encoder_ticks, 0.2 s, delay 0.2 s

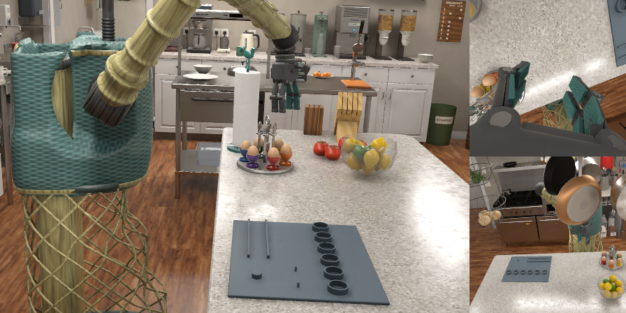R joints 149 30 41 115 -53 -67 102, 640 -135 290, 7 -7 -100, -72 -69 0, 70. Torso joints 686. Base. Camera 260 -2024 665, 11 95 -28, 99 -10 4
3740,2386,2516,3354,1449,1287,3203,70,686,0,0,2048

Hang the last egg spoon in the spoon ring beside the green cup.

done
